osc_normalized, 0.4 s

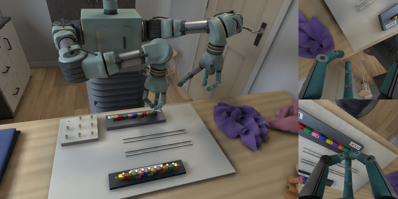R 424 123 87, 0 0 -100, 2 100 0, 5, tips 0 -10 146, 9 5 146, -9 5 146. L 427 335 162, 0 0 -100, -1 -100 0, 86, tips 0 111 126, 18 -10 146, -18 -10 147. Base. Camera 987 -84 584, -75 24 -62, 26 96 6

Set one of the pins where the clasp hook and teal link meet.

[0.003, 0.000, -0.064, 0.000, 0.000, 0.000, 1.00, 0.000, 0.000, 0.000, 0.000, 0.000, 0.000, 0.000, 0.000, 0.000, 0.000, 0.000, 0.000, 0.000, 0.000, 0.000, -0.21, 0.000, 0.000, 0.000, 0.000, 0.000, 0.000, 0.000, 0.000, 0.000, 0.000, 0.000, 0.000]
